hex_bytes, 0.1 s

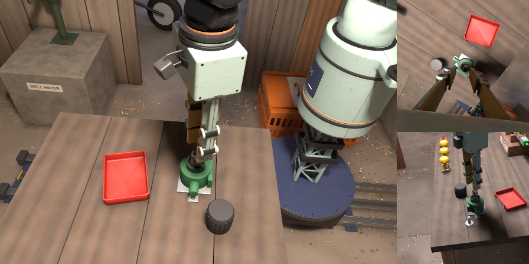R 27 478 424, 0 100 -2, -35 2 94, 44. Camera 620, 4 73 69, 100 -5 0

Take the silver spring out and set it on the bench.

80381688C800800800BFF
